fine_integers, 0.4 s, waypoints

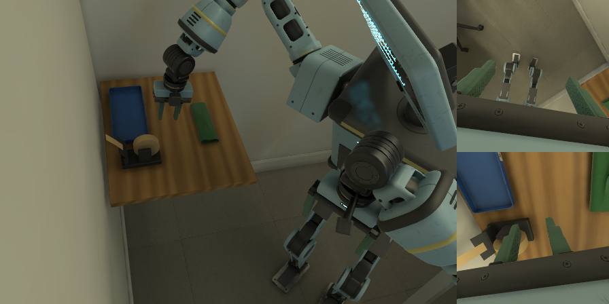R 285 -626 121, 14 -10 -99, -81 55 -17, 40. L 432 -7 335, 0 0 -100, 0 -100 0, 110. Base. Camera 891 35 963, -55 -37 -74, -64 76 10
28455,-62633,12122,-14285,27011,-2352,3970,43191,-738,33495,31396,28,14,11000,0,0,0

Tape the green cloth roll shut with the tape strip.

44103,-65830,15326,-14078,25966,-4408,5568,43195,-745,33523,31389,28,13,11000,1,-3,0
